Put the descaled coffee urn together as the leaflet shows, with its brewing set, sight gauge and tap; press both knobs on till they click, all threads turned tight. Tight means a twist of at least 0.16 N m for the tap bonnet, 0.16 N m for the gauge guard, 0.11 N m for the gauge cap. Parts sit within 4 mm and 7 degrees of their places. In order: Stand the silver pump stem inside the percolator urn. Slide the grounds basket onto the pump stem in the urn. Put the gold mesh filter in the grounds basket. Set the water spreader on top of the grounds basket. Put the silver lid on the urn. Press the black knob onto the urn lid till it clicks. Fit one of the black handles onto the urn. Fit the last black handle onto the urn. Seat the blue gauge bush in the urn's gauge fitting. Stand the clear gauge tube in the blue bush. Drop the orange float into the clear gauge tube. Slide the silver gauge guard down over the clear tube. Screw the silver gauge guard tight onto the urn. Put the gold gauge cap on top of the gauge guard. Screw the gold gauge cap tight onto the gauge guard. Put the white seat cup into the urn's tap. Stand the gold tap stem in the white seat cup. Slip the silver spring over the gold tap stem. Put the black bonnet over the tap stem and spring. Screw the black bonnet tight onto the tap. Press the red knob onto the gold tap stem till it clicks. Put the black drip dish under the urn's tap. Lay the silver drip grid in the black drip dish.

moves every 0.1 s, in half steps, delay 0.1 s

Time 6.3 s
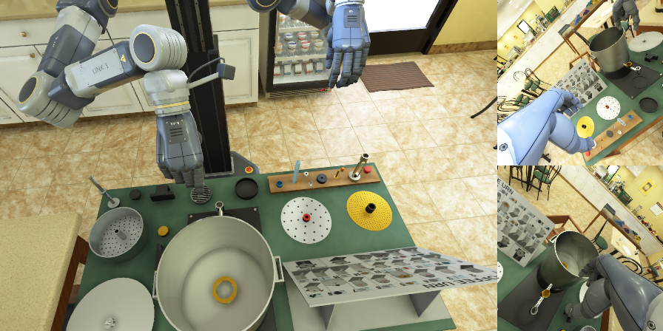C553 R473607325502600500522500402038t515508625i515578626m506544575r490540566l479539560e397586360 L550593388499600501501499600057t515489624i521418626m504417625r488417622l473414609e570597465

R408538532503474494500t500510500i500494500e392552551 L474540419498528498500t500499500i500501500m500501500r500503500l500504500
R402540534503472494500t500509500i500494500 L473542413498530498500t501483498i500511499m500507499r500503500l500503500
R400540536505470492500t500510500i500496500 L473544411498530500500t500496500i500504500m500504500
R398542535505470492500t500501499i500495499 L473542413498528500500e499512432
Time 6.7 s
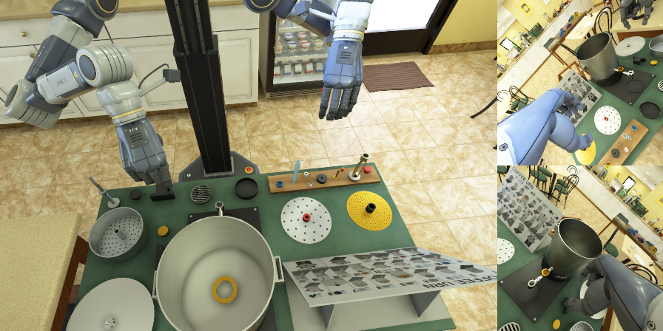C553 R453616332507600503541500409021t515520625i515569626m506544575r490540566l479539560e374599371 L544603370500600501522499598044t516480624i521423625m504420625r488420622l473418609e572600452

R398542535505470494500t501512497i502485496m500500498r500501499l500500499 L474538419498526500500i500497500e497510433
R398542535505470494500t500504500i499500500m500500499r500500501l501500500 L479534429498524500500
R398542535505472494500t500508499i500494499m500500499r500501500l500500499e450532607 L484530442498520500500
R400542536505470494500t499498501i499507501m500500501l501500500 L487522456498516500500e503490468
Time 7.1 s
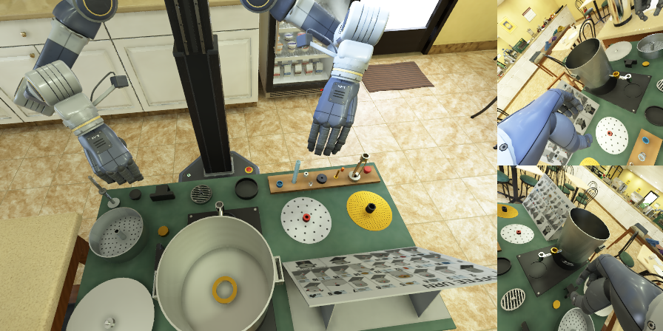C553 R428626341511599509562500422009t516529624i515561625m506544573r490540566l479539559e354612401 L539612351500600501542499591050t515485624i521421625m504420625r488420622l473418609e572601436

R398542533504470496500t499498501r500500501 L491514469498512500500e514472485
R398540533506470497500i499506501r500500501l500500501 L494508481e517468496
R400542534506470497500 L497504492498502500500e510480501
R402542534506470497500 Le504492500
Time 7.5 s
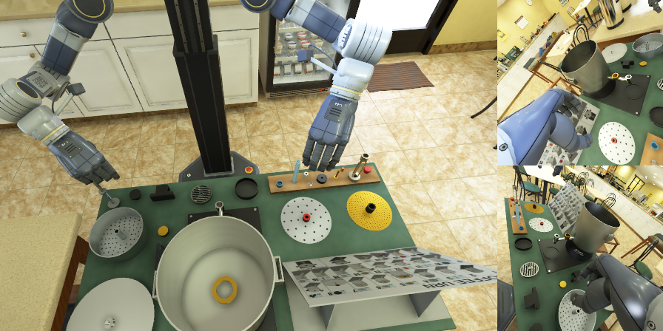C553 R407635348512598515578500438013t515527625i515566625m506544574r490540566l478539560e350615420 L538615346500600501547499588050t515485624i521421625m504420625r488420622l473418609e574595434

R406540532506472497500
R415536527506474497500
R427532524506478499500
R442530520504482500500
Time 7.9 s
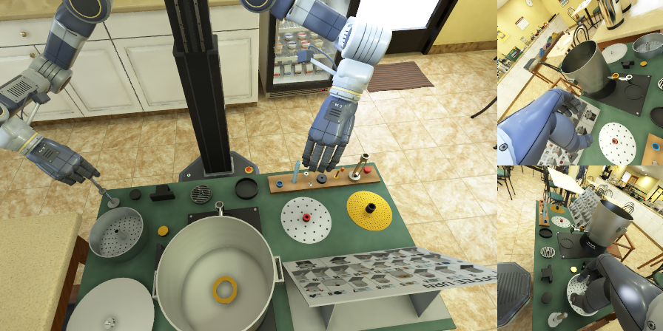C553 R390643354512597521588499452013t515527625i515566625m506544574r490540566l478539560e348615425 L538614346500600500547500588050t515485624i521421625m504420625r488420622l473418609e575595434

R456526515502486500500
R473520511502492500500
R485514506502496500500
R496510504
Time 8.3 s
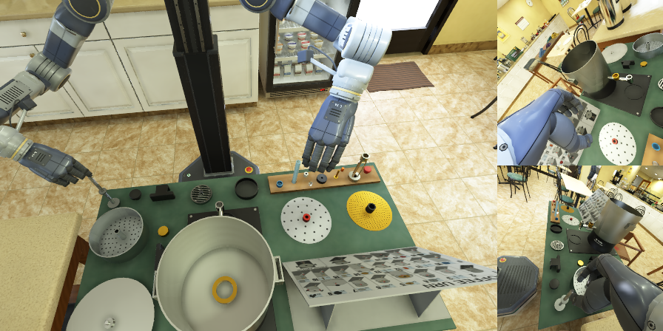C553 R381648356511597523592499460013t515527625i515566625m506544574r490540566l478539560e347614427 L538614346500600500547500588050t515485624i521421625m504420625r488420622l473418609e575595434

R500506502
hold
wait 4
R500498504 L500498504
hold
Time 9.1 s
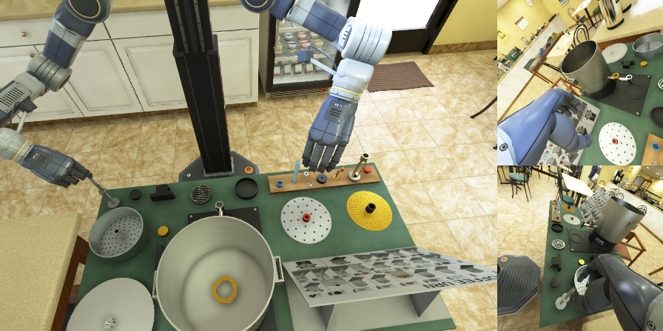C553 R381649357511597524592500460013t515527625i515566625m506544574r490540566l478539560e347614427 L538614346500600500547500588050t515485624i521421625m504420625r488420622l473418609e575595434

hold
hold
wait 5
R504510502
R506520503
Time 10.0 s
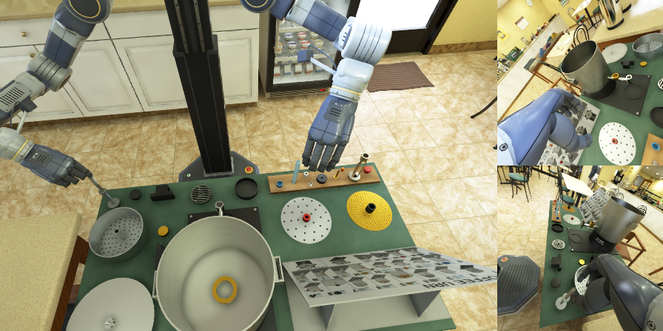C553 R381649357510597524592500460013t515527625i515566625m506544574r490540566l478539560e348614427 L538614346500600500547500588050t515485624i521421625m504420625r488420622l473418609e575595434

R504524502
R502524502
R502524502
R500520502
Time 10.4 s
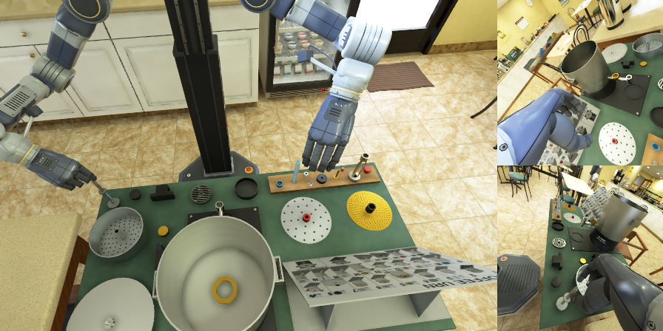C553 R382654357511597524592500460013t515527625i515566625m506544574r490540566l478539560e349616427 L538614346500600500547500588050t515485624i521421625m504420625r488420622l473418609e575595434

R500510502
hold
R500500502
Rt500507500i500495500
hold
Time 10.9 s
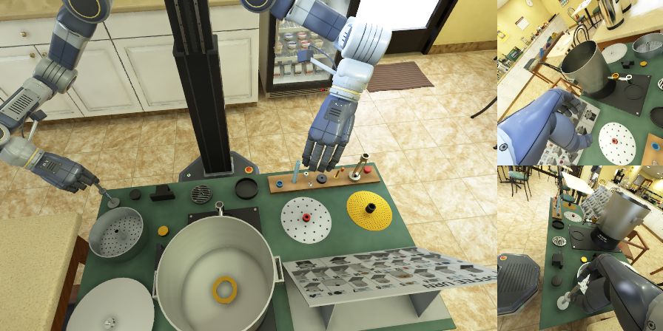C553 R382657357511597524592500460013t515527625i515566625m506544574r490540566l478539560e350617428 L538614346500600500547500588050t515485624i521421625m504420625r488420622l473418609e575595434

Rt500506500i500495500
Rt500506500i500495500
Rt500505500i500495500
Rt500506500i501495500
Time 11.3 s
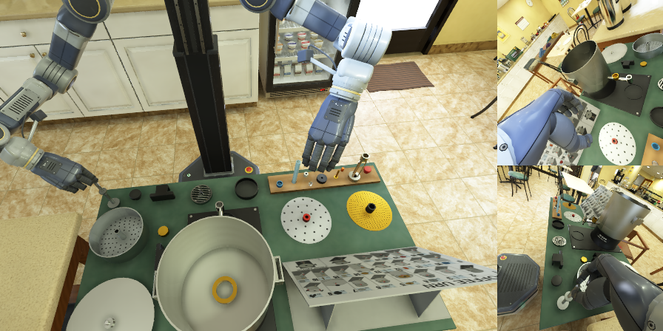C553 R382657357511597524592500460003t515534625i515560626m506544574r490540566l478539560e350617428 L538614346500600500547500588050t515485624i521421625m504420625r488420622l473418609e575595434

Rt500502499i500498499
Rt501506498i501494498m500500499r500500498l501500498
Rt501507497i501493497m500500497r500500497
Rt501508498i501493498r500500497l501500497
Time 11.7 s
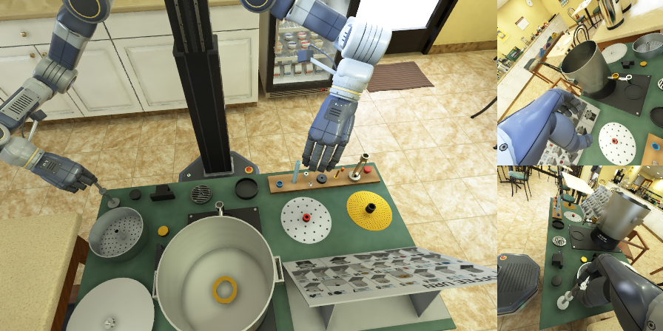C553 R382657357510597524592500460000t515537625i516558626m506544574r490540566l478539560e350617428 L538614346500600500547500588050t515485624i521421625m504420625r488420622l473418609e575595434

Rm500500497r500500497
Rm500500497r500500497l500500498
Rm500500497r500500497l500500498
hold
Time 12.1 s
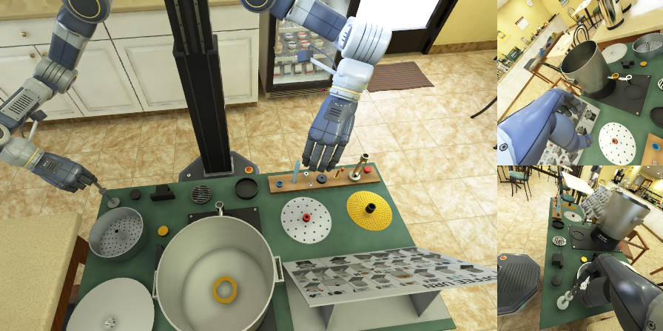C553 R382657357511597524592500460000t515537625i516558626m506544570r490540562l479540556e350617428 L538614346500600500547500588050t515485624i521421625m504420625r488420622l473418609e575595434

Rm500500497r500501498l500501498
R500498502
R500496502
R500492500m500500498r500501498l500501499
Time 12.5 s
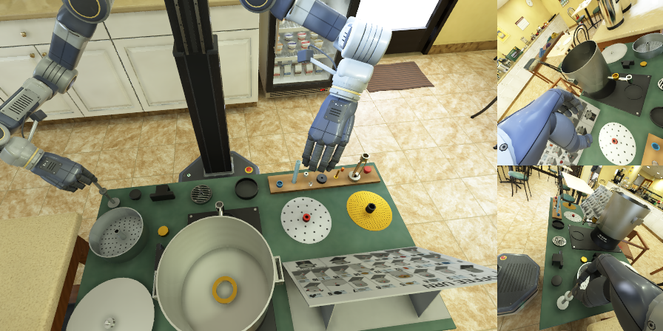C553 R382657357511597524592500460000t515537625i516558626m506544567r490541559l478541554e350617428 L538614346500600500547500588050t515485624i521421625m504420625r488420622l473418609e575595434

R500486500e490490497
R504478500
R506472499500502502500
R511462495500504500500
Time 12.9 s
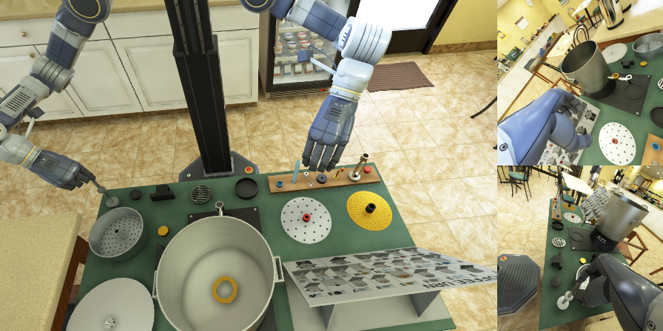C553 R383653356510597524592500460000t515537625i516558626m507544565r490542558l478541553e348615427 L538614346500600500547500588050t515485624i521421625m504420625r488420622l473418609e575595434

R515454492500506500500
R522448486500508500500
R530444481500510500500
R537440478500512500500e489482471
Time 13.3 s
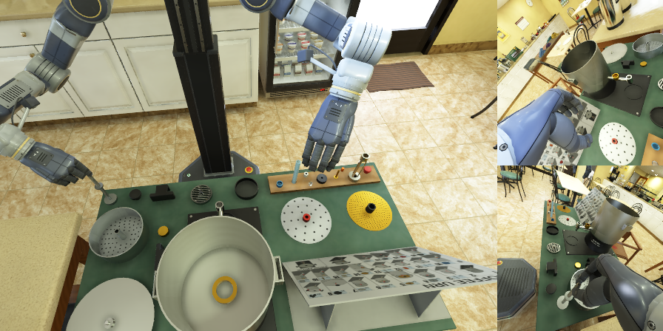C553 R386643354511597523590500455000t515537625i516558626m507544565r490542558l478541553e347614425 L538614346500600500547500588050t515485624i521421625m504420625r488420622l473418609e575595434

R541438474500514500500e487478466
R543436470498514500500e490478461
R548436469498516498500e493478455
R550436469500516498500
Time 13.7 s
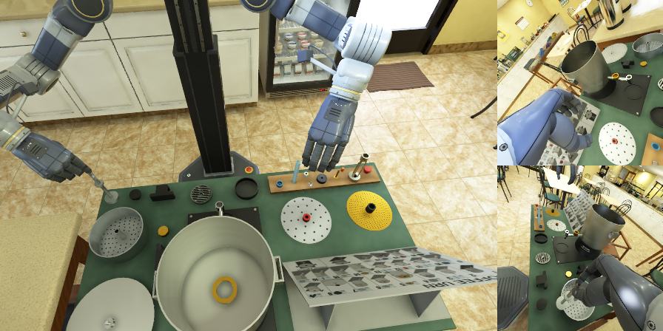C553 R397628346514597521584500445000t515537625i516558626m507544565r490542558l478541553e344608415 L538614346500600500547500588050t515485624i521421625m504420625r488420622l473418609e575595434

R550438467500518500500
R550438467500518500500
R550438467498518500500
R550436467498518500500
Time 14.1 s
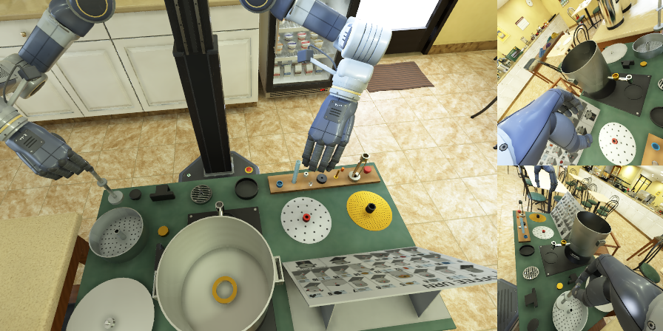C553 R407616339516597520577501436000t515537625i516558626m507544565r490542558l478541553e344603405 L538614346500600500547500588050t515485624i521421625m504420625r488420622l473418609e575595434

R550436467500516498500e504454442
R550438467500516498500
R552440467498518500500
R552440467498518500500
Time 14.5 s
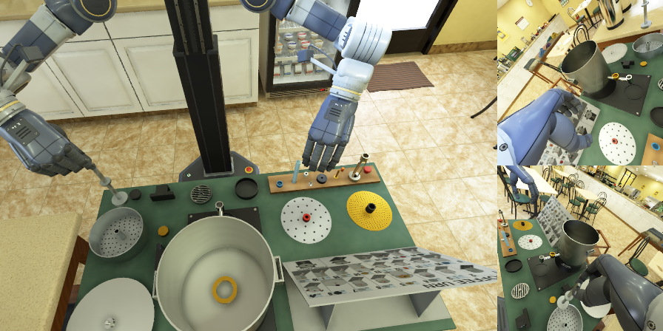C553 R420601330519597517566500425000t515537625i516558626m507544565r490542558l478541553e346591389 L538614346500600500547500588050t515485624i521421625m504420625r488420622l473418609e575595434

R552440465500518500500
R554444464500518500500
R558448464498518500500e534444445
R558452462498518500500
